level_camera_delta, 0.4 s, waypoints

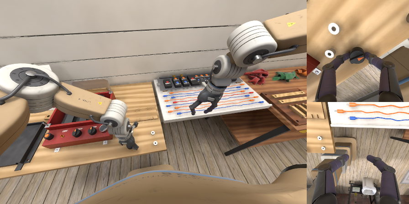R 220 403 271, 0 100 -1, 99 1 14, 45, tips 0 -31 146, 0 30 146. L -131 594 178, 0 100 0, 86 1 -51, 34, tips 0 25 146, 0 -26 147. Base. Camera 1452, 0 77 64, 100 0 0

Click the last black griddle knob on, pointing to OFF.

R500500500500500500499t500500500i500500500 L500500500500500500482t500473488i500539481 B500500500
